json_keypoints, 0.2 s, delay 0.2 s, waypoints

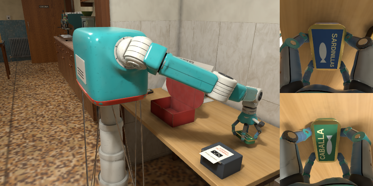R 557 -366 48, 1 1 -100, -51 86 0, 73, tips 0 -43 123, 40 0 124, 0 43 123, -42 0 123. L 339 455 45, -1 -1 -100, 51 86 -1, 81, tips 0 49 123, 44 0 123, 0 -45 123, -48 0 123. Base. Camera -308 -997 607, 41 85 -34, 90 -43 -1
{"right": {"points": [555.8, -367.7, 168.3, 580.7, -406.4, 48.1, 533.3, -326.4, 48.5], "thumb": [0.0, -43.3, 122.9], "index": [40.3, 0.0, 123.5], "middle": [0.0, 43.1, 123.2], "ring": [-41.8, 0.0, 123.0]}, "left": {"points": [340.0, 456.4, 164.6, 364.7, 498.8, 44.1, 313.7, 412.0, 45.2], "thumb": [0.0, 49.1, 123.3], "index": [44.5, 0.0, 123.2], "middle": [0.0, -44.9, 123.4], "ring": [-47.5, 0.0, 123.1]}, "base": [0.0, 0.0, 0.000]}

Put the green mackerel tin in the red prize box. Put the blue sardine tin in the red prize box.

{"right": {"points": [529.5, -336.6, 214.1, 533.5, -372.1, 93.9, 526.7, -299.9, 94.2], "thumb": [0.0, -23.1, 118.7], "index": [13.7, 0.0, 115.2], "middle": [0.0, 16.0, 115.9], "ring": [-14.3, 0.0, 115.7]}, "left": {"points": [350.9, 405.1, 212.0, 354.1, 446.8, 91.7, 347.0, 361.5, 92.4], "thumb": [0.0, 32.0, 121.2], "index": [17.8, 0.0, 117.1], "middle": [0.0, -18.2, 117.3], "ring": [-20.9, 0.0, 118.0]}, "base": [-0.2, 0.0, 0.000]}
